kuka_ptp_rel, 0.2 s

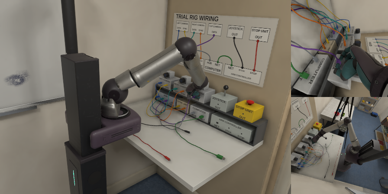R joints 37 57 42 87 -138 -25 22, 686 33 162, 66 3 -75, 1 100 5, 5, tips 22 33 106, 18 60 108, 7 46 62, -10 43 56, -22 42 51. Torso joints 723. Base. Camera -447 -806 683, 60 71 -36, 77 -64 4

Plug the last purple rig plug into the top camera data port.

PTP_REL {A1 0.12, A2 0.07, A3 0.19, A4 0.02, A5 -0.31, A6 0.09, A7 0.20}
GRIP(0.0)
